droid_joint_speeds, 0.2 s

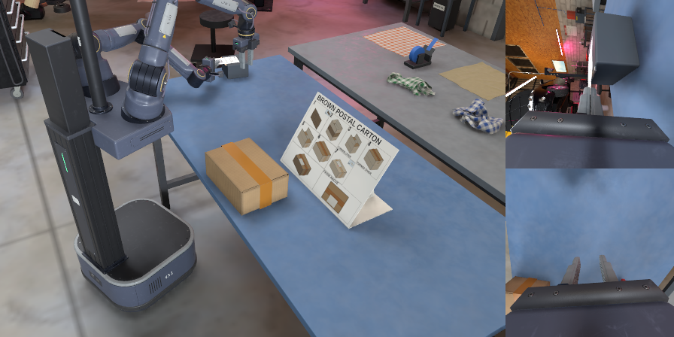R joints -35 45 -57 84 19 63 -110, 525 -250 243, 0 0 -100, 100 0 0, 36. L joints 11 95 34 75 4 -86 -143, 694 99 78, 93 35 -9, -8 -3 -100, 0. Torso joints 585. Base. Camera -809 -1460 1083, 60 52 -61, 66 -75 1

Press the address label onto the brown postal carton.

[0.00, 0.00, 0.00, 0.00, 0.00, 0.00, 0.00, 0.67, 0.06, -0.08, -0.02, 0.20, 0.00, -0.10, 0.03, 0.96, 0.000, 0.000, 0.000, 0.00]
